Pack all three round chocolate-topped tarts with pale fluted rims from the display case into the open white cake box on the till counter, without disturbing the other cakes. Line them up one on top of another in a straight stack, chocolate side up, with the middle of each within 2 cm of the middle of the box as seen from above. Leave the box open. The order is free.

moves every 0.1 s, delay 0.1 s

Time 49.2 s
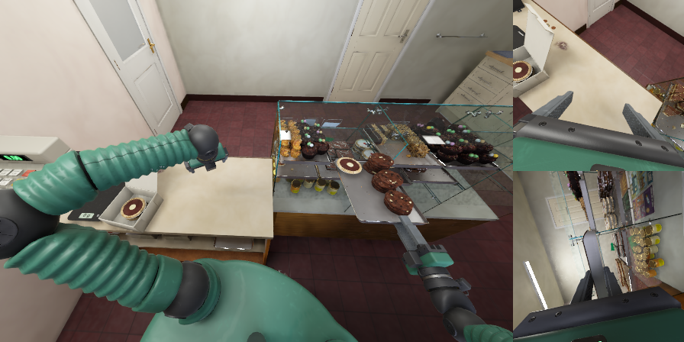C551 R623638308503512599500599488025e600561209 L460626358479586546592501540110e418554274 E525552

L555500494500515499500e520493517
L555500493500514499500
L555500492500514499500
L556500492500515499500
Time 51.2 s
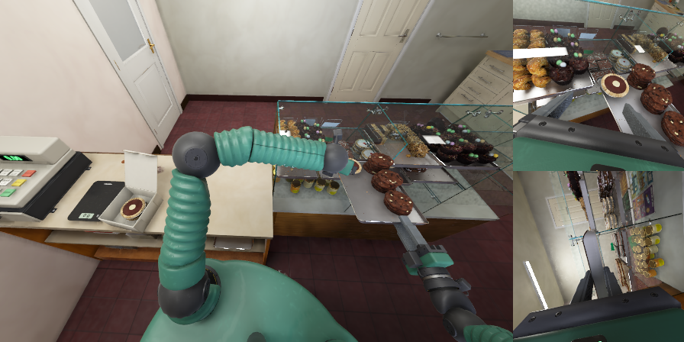C551 R622638308503512599500599488025e600561209 L581626359545571554581492442110e475565311 E525552

L538510515505508496500
L527514517503505497500
L516514515502502498500
L508510511
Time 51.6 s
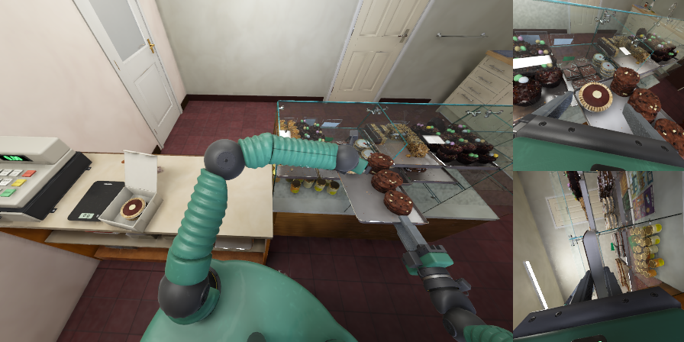C551 R622638308503512599500599488025e599561209 L596630364553567552574492434110e483572315 E525552

L501505506
hold
L497498500
hold
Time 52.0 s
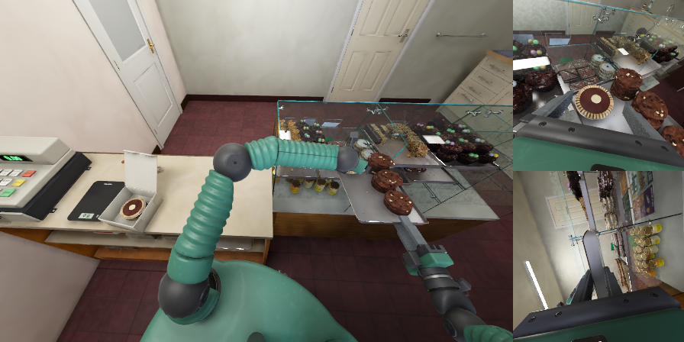C551 R622638308503512599500599488025e599561209 L599634367554566552574492433110e485576317 E525552

hold
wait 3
L496497499
hold
hold
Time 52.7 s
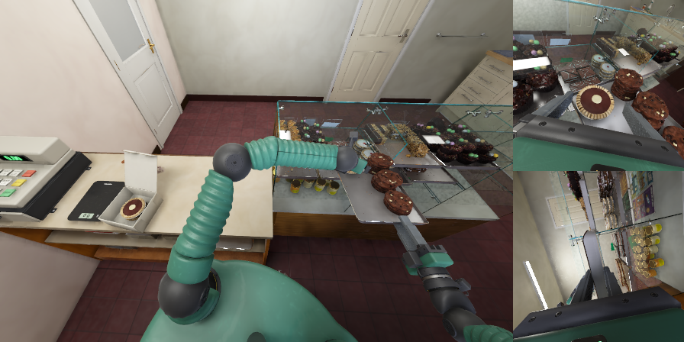C551 R622638308503512599500599488025e599561209 L599634368554566553574492433110e485576317 E525552

L497497499
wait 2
L501502502500499500500
L504507506500498500500
L507512510500497500500
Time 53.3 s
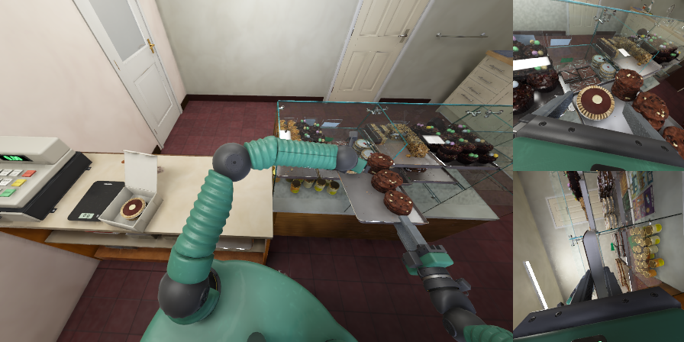C551 R622638308503512599500599488025e600560209 L599635369553566553575492434110e487577317 E525552

L509513512500496500500
L508512511
L506510509
L505509506
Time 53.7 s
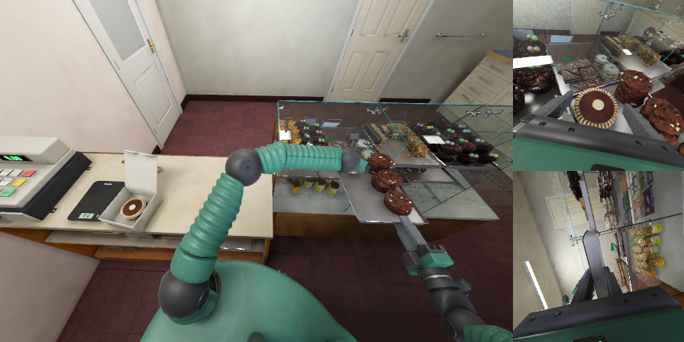C551 R622638308503512599500599488025e599561209 L603641374551567555577493437110e493584318 E525552

L505509503
L504508499
L503505496
L501502495
